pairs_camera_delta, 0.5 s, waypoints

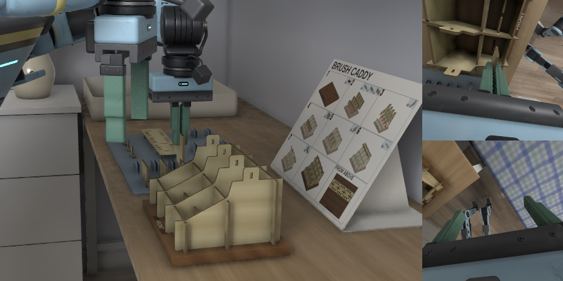R -96 -25 748, -2 97 25, -10 24 -96, 110. L -59 -5 1197, -3 97 26, -96 4 -26, 3. Base. Camera 1200, 2 -97 -24

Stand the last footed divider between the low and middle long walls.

R: position x=+0 y=+0 z=+1 | L: position x=+1 y=+28 z=-3 rotation rx=-0.4 ry=+0.0 rz=+0.0 grip=-3 | base forward=+0 left=+0 turn_left=+0.0
